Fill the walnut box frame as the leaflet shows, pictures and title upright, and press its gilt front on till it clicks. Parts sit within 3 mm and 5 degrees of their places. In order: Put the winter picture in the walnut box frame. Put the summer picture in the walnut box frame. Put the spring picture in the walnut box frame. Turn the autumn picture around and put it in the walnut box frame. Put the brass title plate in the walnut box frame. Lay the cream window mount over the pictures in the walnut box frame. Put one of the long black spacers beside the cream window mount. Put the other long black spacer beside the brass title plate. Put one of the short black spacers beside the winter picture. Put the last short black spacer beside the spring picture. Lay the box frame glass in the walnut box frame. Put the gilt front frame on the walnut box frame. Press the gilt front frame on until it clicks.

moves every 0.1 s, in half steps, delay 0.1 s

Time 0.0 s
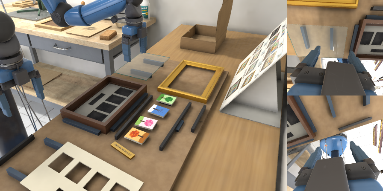C533 R414600389500600500441500419094e342567414 L492600474500600500441500419094e418563497

hold
B502501501
B507504505
B514508510
B521511514
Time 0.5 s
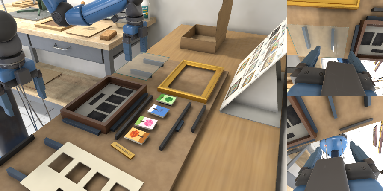C533 R416600390501600500442500418094e344567413 L493599475500600500442500418094e420563497

B526514518
B530517520
B532518521
B531518522
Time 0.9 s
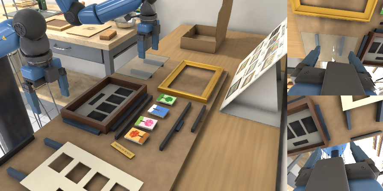C533 R435600392500600500447500415094e359567412 L508600482500600500447500415094e431563500

B529517521
R496498501 B526515519
B522512516
B517508511
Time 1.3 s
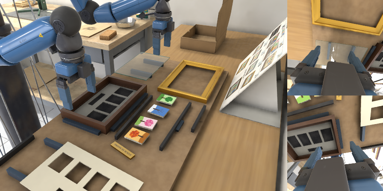C533 R454600398500600500452500412094e378567412 L521600492500600500452500412094e444563505

B510505506
hold
hold
hold
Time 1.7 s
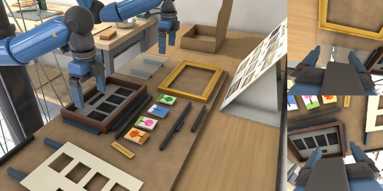C533 R460600399500600500454500411094e385567413 L525600494500600500453500411094e449563506

hold
hold
hold
R502502500 L502504500
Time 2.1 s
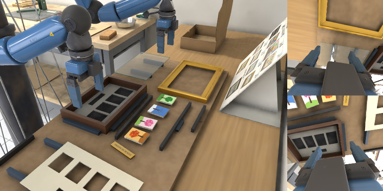C533 R459600399500600500454500411094e385567413 L525600494500600500453500411094e448563506

R498508500e500508500 L498508500e500508500
R496512501e500514500 L496510501e500514500
R498510500e500512500 L498508500e500512500
hold
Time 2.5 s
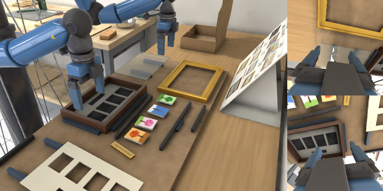C533 R459602399500600500454500411094e385569413 L525602494500600500453500411094e449564506

hold
hold
hold
R500498500500498500479 L500500498500502500500
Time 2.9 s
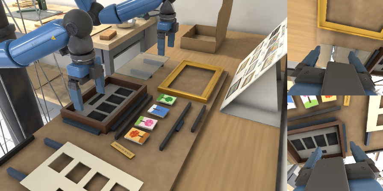C533 R459603399500600500454500411094e385569413 L525602494500600500453500411094e449565506

R511500502500490500500 L502500491500512500500
R530504506500476500500 L508504480500524500500
R562510511500450500500 L516510462500550500500
R589514515500428500500 L524514443500574500500
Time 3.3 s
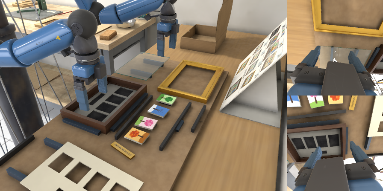C533 R464603400500600500467500406094e387568412 L526603491500600500441500419094e449564506

R604514518500418500500 L529516434500584500500
R607514520500414500500 L530516432500588500479
R607514520500414498500 L528514432500588500500
R604514518500414498500 L526514433498588498500
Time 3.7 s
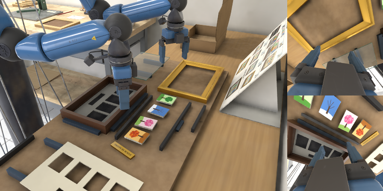C533 R487607403499600500528500404073e406561412 L532607476499600501404500471094e456561500

R600512519502416498500 L525512435498584498500
R594512518502422498500 L524512440500580500500
R575516514500440498500 L520510451500564500500
R551522507500460498500 L515508466498546498500
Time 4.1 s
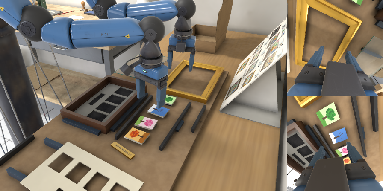C533 R508610407499600500578501437073e427547412 L537610462499600500405499533073e463555493

R525524503500478498500 L506502482498526498500
R507522503 L499498494
R498516500 L498498498
hold
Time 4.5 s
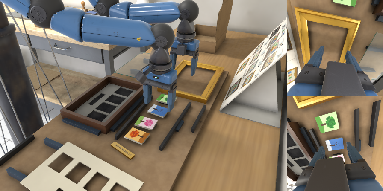C533 R513615408499600500586500449073e435537412 L539610459500600500412500547073e465553490

hold
R502500500
hold
hold
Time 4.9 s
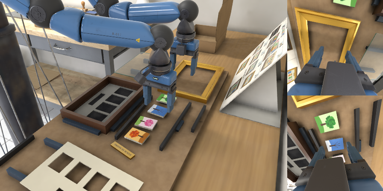C533 R513616408500600500586500449073e435537412 L539610459500600499412500547073e465553490

hold
hold
hold
R498498500
L498498500
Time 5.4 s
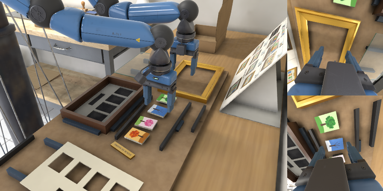C533 R513616408500600500586500449073e435537412 L539610459500600499412500547073e465553490

hold
hold
R498504500
R498510500
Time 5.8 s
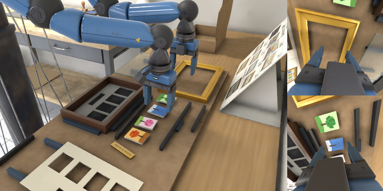C533 R512616408500600500586500449073e435538412 L539610459500600499412500547073e465553490

R498518500
R500520500
R500514500
R500506500
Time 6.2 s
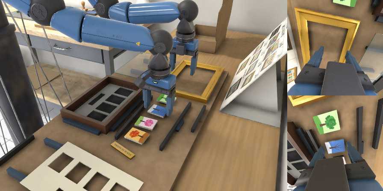C533 R512620408500600500586500449073e436536412 L539610459500600499412500547073e465553490

R498502500
hold
hold
R500500500500498500481
hold
